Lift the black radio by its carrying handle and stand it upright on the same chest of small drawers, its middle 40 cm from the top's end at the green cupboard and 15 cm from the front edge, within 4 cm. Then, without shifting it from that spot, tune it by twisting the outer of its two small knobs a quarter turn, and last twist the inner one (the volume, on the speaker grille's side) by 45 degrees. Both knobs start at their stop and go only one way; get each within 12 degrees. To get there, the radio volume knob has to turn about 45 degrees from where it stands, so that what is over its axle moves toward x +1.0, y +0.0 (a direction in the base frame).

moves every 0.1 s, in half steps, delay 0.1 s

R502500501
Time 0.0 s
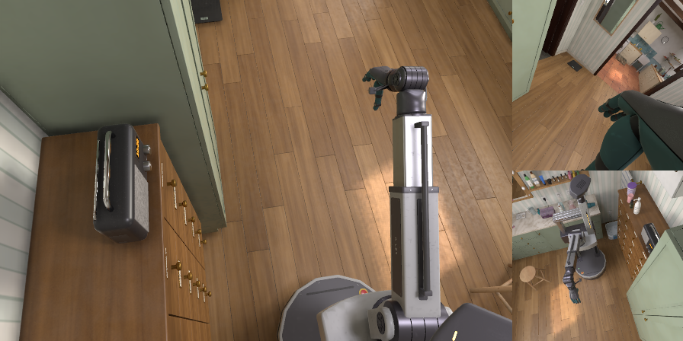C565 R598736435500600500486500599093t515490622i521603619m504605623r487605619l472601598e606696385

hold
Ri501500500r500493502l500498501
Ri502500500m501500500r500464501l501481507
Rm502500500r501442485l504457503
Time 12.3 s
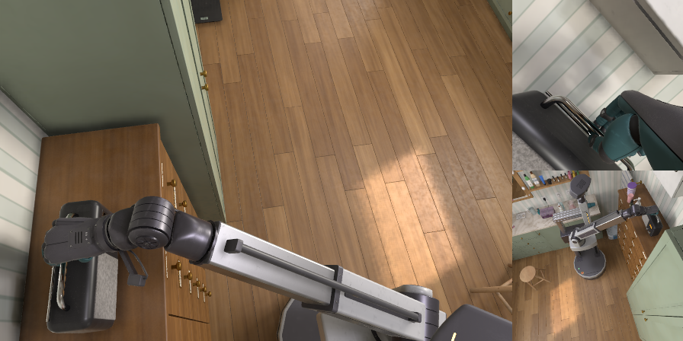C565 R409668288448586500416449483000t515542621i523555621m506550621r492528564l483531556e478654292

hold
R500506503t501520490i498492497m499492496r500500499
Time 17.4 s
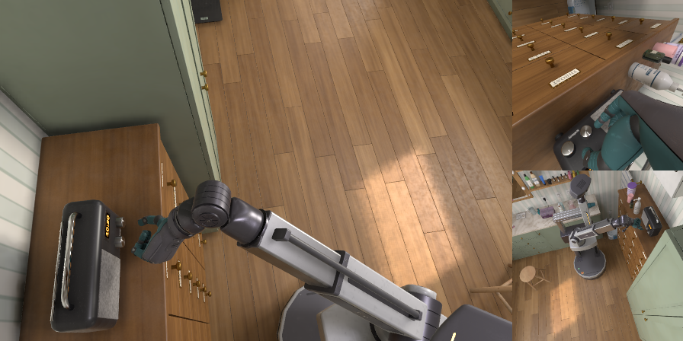C565 R438691305416541536491555417009t516526621i516566622m506536586r492531577l482532570e500668302

R501530513529480501500t500494501m500500501r500500501
R501518508517488500500m500500501
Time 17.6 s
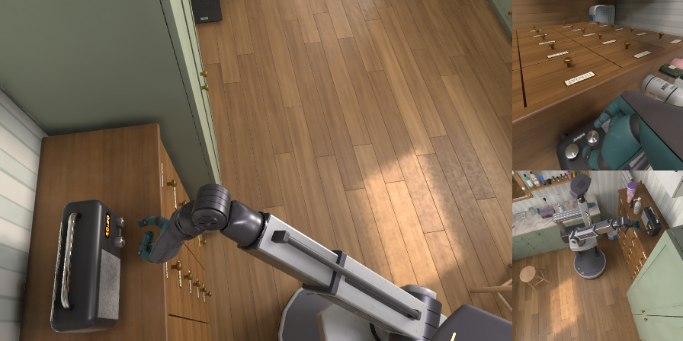C565 R438695306413536533498564423019t515521622i516574623m506536586r491531579l482532571e500671301

Rt500499500
Rr500500499
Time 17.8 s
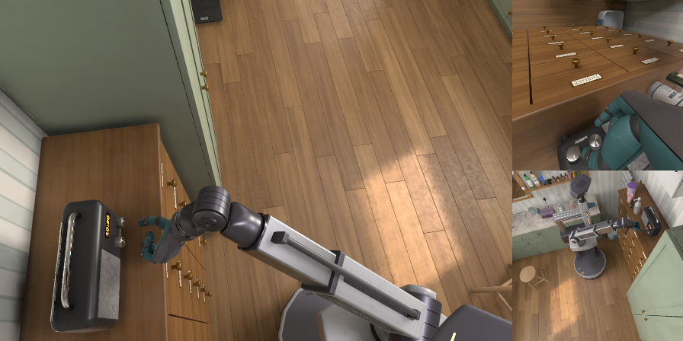C565 R438696306412535533499567425020t515521622i515574623m506536587r492531579l482532571e500672301

hold
R502498504500500500500
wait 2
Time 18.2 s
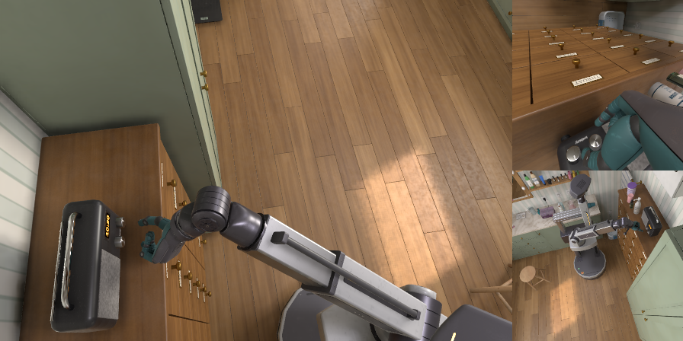C565 R438696306412535533499567426020t515520622i515575623m506536587r492531578l482532571e500672301

hold
R492502514
R480504527
R471506536
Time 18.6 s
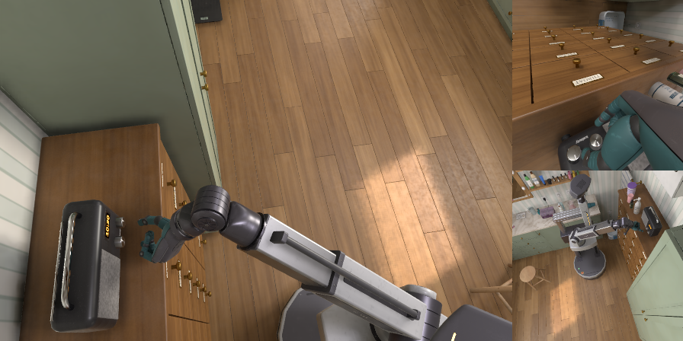C565 R437696307412535533499567426020t515520622i515575623m506536587r492531578l482532571e499672302

R468506536
R467504525500498500500
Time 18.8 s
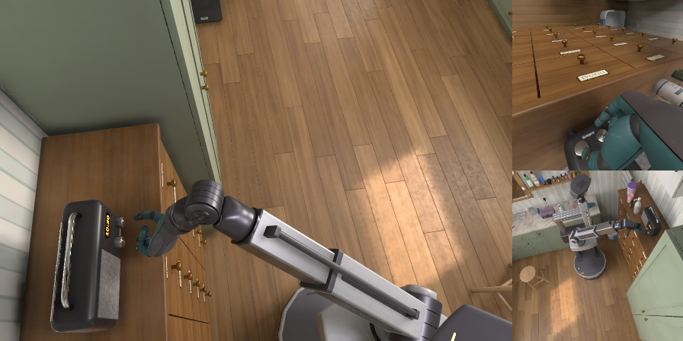C565 R434697311412535533499567426020t515520622i515575623m506536587r492531578l482532571e496672305

R469502512
R472500504
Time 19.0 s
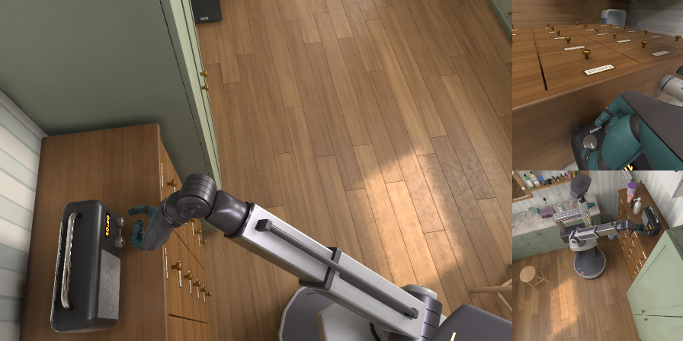C565 R429697314412536532500567426020t515520622i515575623m506536587r492531578l482532571e492672308

R477498501
R487498501
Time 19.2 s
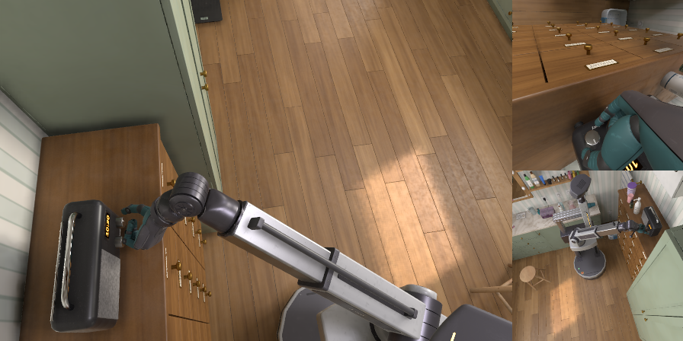C565 R426698314412536532500567426020t515520622i515575623m506536587r492531578l482532571e488672309

hold
hold
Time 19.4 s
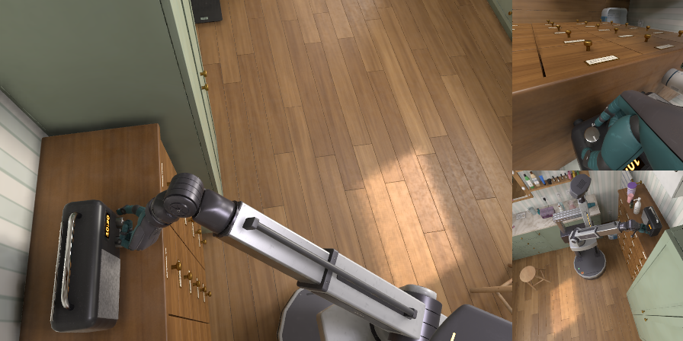C565 R424698313412536532500567426020t515520622i516575623m506536587r492531578l482532571e487672308

R502498504t500502500i500499500
Rt500506500i500496500
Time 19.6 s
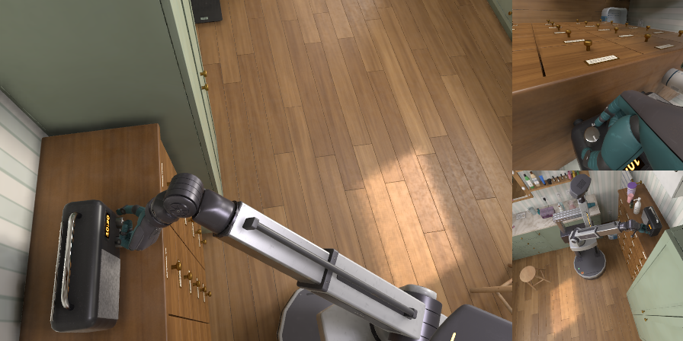C565 R424697313412536532500567426019t515521622i516574623m506536587r492531578l482532571e487672308

Rt500509500i500493500
Rt500511500i500490500
Rt500505500i500494500
